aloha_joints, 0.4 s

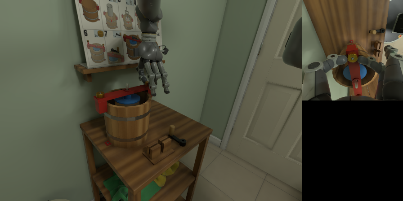R joints -65 85 -75 99 59 92 120, 588 157 224, -4 0 -100, -100 1 4, 27, tips 0 -27 157, 30 99 175, 0 23 160, -30 95 176. Torso joints 896. Base. Camera 55 491 438, 75 -51 -42, -54 -84 5
[-1.128, 1.492, -1.314, 1.725, 1.031, 1.598, 2.097, 0.18, 0.000, -0.027, 0.157, 0.030, 0.099, 0.175, 0.000, 0.023, 0.160, -0.030, 0.095, 0.176, 0.896, 0.000, 0.000, 0.000]

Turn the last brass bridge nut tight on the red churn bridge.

[-1.127, 1.492, -1.314, 1.724, 1.032, 1.598, 2.098, 0.22, 0.000, -0.029, 0.157, 0.030, 0.122, 0.159, 0.000, 0.028, 0.160, -0.030, 0.119, 0.161, 0.896, 0.000, 0.000, 0.000]
